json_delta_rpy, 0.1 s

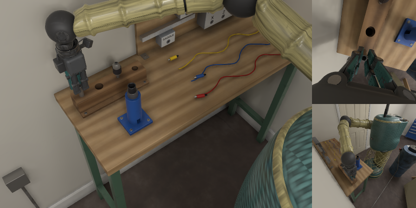R 667 408 113, 0 -1 -100, -96 -29 0, 14. Camera -87 403 920, 58 -20 -79, -32 -95 0

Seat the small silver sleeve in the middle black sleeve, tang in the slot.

{"arm": {"position": {"x": 0.3, "y": 0.0, "z": 1.7}, "grip": 0.00}}
